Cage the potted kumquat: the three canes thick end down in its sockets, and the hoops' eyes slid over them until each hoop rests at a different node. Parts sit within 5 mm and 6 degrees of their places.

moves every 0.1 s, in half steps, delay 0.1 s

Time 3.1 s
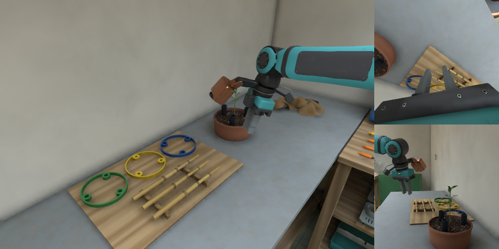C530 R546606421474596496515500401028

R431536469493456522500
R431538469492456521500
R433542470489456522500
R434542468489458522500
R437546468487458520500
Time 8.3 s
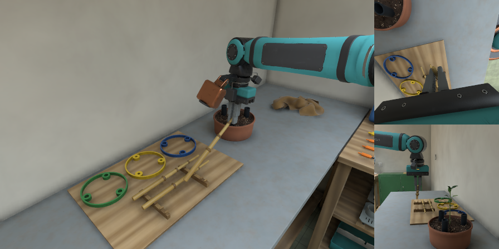C530 R537600431493599492572500430007

R568404570536500465500
R568404573536500465500
R567404574537500463500
R566404576537500463500
R563404576537500463500
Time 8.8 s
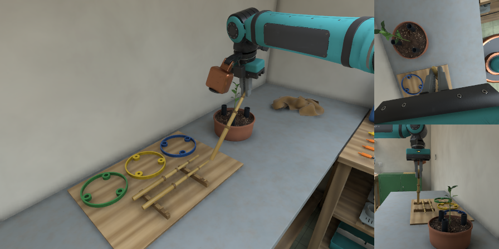C530 R552579448520596520572500430007

R562404578536498465500
R560406584536498465500
R557406587536498465500
R551408593537500463500
R546410596537500463500
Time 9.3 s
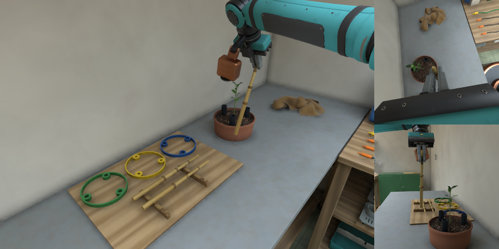C530 R563561463539583541572500431007

R537416605536500465500
R527424612534500468500
R511442613526498475500
R497462605519498482500
R489488579511498488500
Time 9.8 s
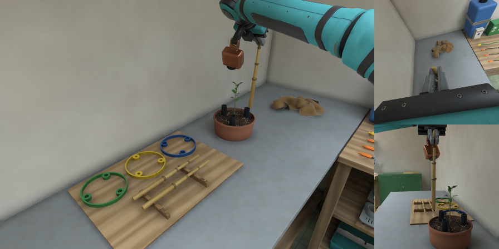C530 R568546485555561557572500430007

R490506550
R493522522
R498528506
R500524500
hold
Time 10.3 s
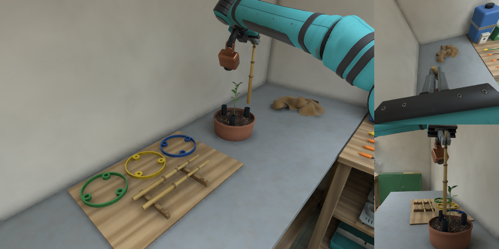C530 R567549494557557559572500431007

hold
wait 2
R500504497
R500514497
R500520497
R500524497
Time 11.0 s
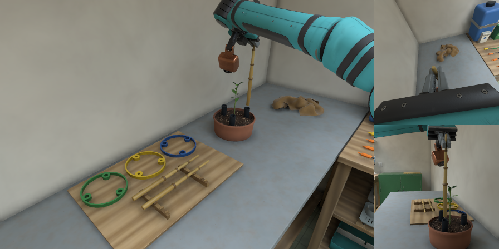C530 R566551495557557559572500431007

R500528497
R500532497
R502542497
R502550497
R502548497
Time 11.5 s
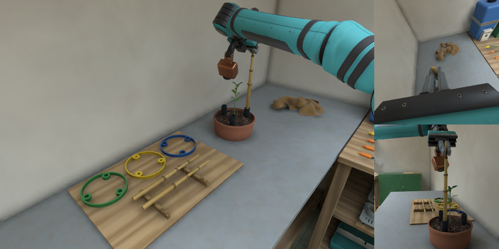C530 R566558495557557559572500431007

R501538496
R501522496
hold
hold
hold
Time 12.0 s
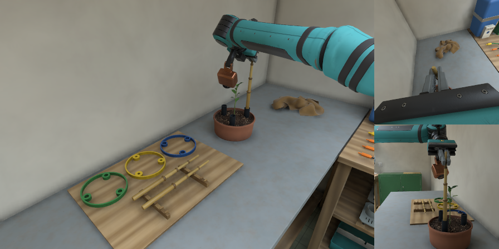C530 R566565494557557559572500431007

R501498498500500500521
hold
hold
hold
hold
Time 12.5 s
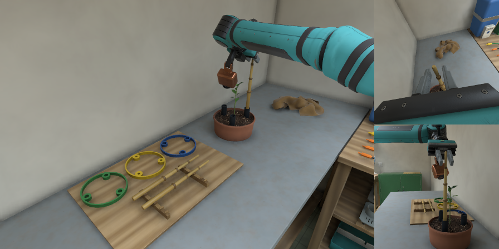C530 R566566495557557559572500431028

hold
hold
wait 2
R493490490
R483482480
R467468461499500502500
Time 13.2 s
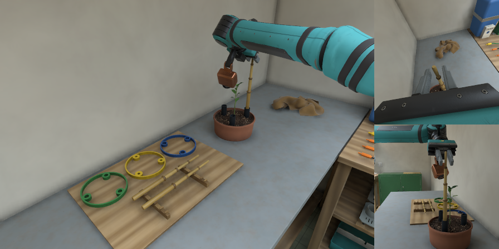C530 R565565494557557559572500431028

R450460443496500505500
R433468423489500512500
R421484412480500520500
R419510408473500527500
R424530411467500531500
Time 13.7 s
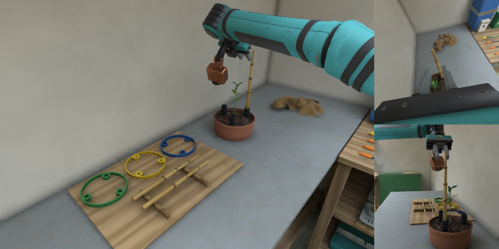C530 R554560481553565555572500431028

R432548417465502534500
R437558421464502535500
R443566423464502535500
R444570424464500535500
R447572423464500535500
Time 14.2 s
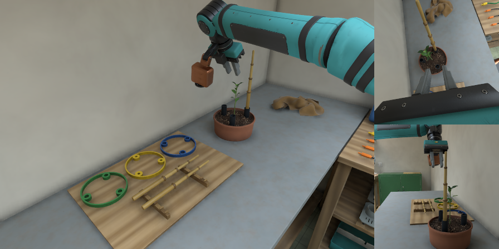C530 R540571465535586537572500430028

R449574425464502535500
R450574426464502535500
R452576427464502535500
R454576428464502535500
R454576428465502537500
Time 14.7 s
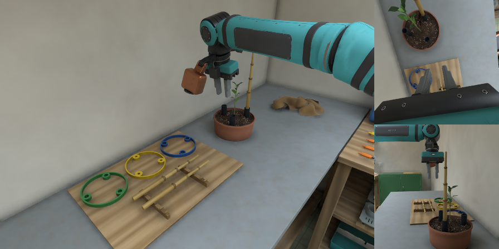C530 R529587450513598513571500430028

R454576428465502537500
R455576429465500537500
R455574429464500535500
R457574431464500535500
R457574431464500535500
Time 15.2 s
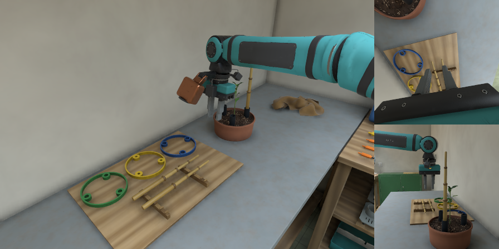C530 R520603436489599488571500430028

R458576432465500537500
R460582433465500537500
R462586437467502535500
R466592445471502529500
R473592455479502522500
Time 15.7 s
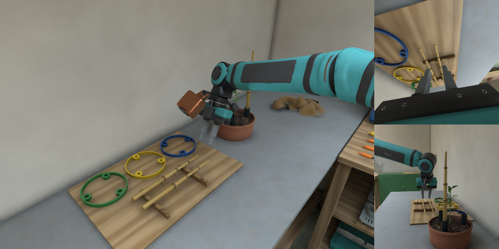C530 R511619422466587465571500430028

R483580470
R493560482
R499534492499500502500
hold
R501502498
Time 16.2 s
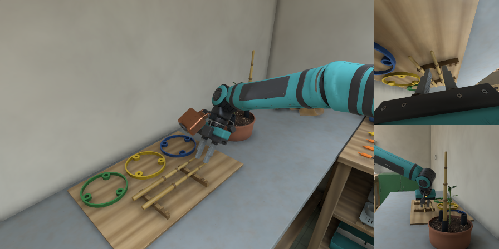C530 R508633418460582459571500430028

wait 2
R501508498
R501518498
R501534498
R501540498
R502538497
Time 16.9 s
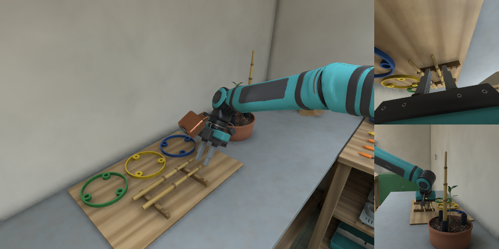C530 R508637418460582459571500429028

R501530498
R501518498
hold
hold
R501498498500500500472
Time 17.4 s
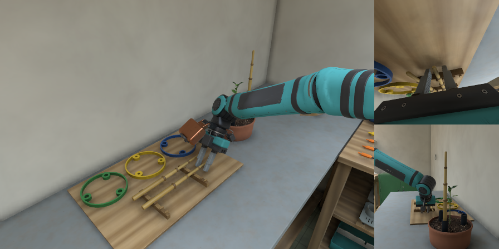C530 R508643418460582459571500430028

hold
hold
hold
hold
hold
R502482497
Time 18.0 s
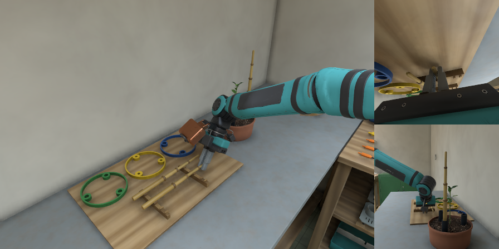C530 R508643418460582459571500430007

R501466498
R504438505501500498500
R507418518505500496500
R511400538511500488500
R517392555519500482500
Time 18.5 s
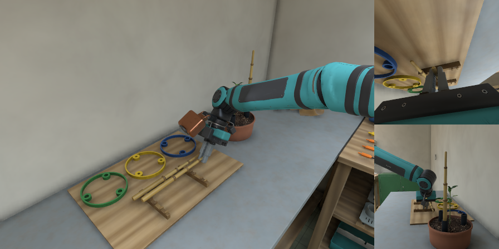C530 R509633420461583460571500430007

R520392567527500473500
R522398571533500469500
R524402572535498466500
R522404574535498466500
R523404577535498466500
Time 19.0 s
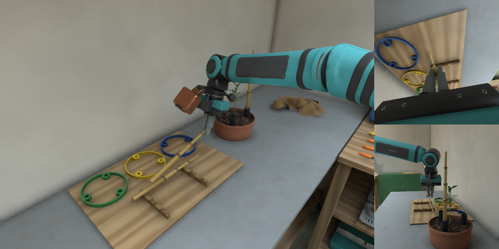C530 R513613434478595478571500430007

R523404577535500466500
R524404578536500465500
R523404579536500465500
R523404579536500465500
R523402579536500465500
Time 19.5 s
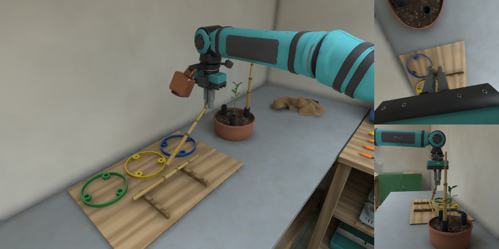C530 R518593450502600502571500430007

R523404579536500465500
R524404582536500465500
R525402583536498465500
R525402583536498465500
R526402582536498465500
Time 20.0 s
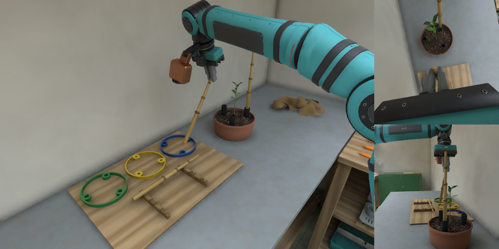C530 R522574467526593527572500430007

R528404583536500465500
R532404584536500465500
R538406586536500465500
R546410589536498465500
R555418591534498468500
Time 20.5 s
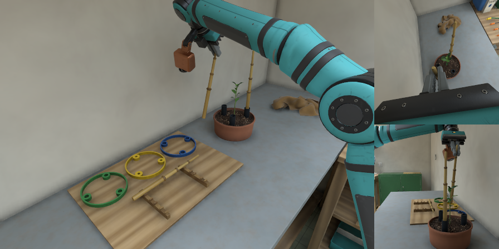C530 R528554485546575548572500430007

R563436586527500473500
R566460579520500480500
R557488557512500487500
R541510535
R521526515
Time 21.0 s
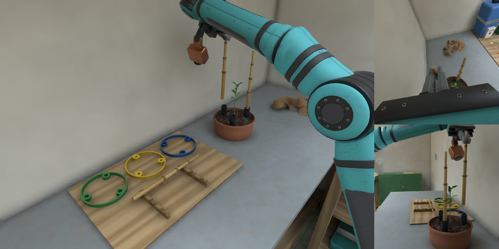C530 R541545502557558559572500430007

R509532504
R503524500
hold
R501502496
hold
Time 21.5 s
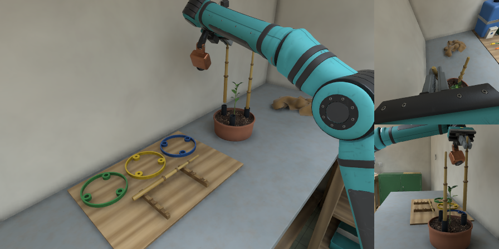C530 R542550503557557559572500431007

R502498497
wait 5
R502504497
R502512497
R502520497
R501522496
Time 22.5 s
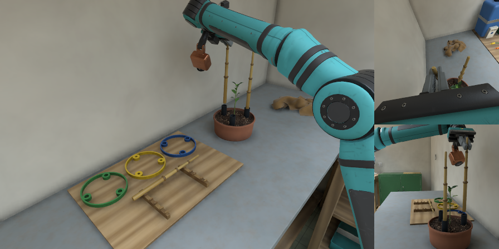C530 R542551503557557559572500431007

R500526497
R500532497
R501542498
R502550497
R502548497
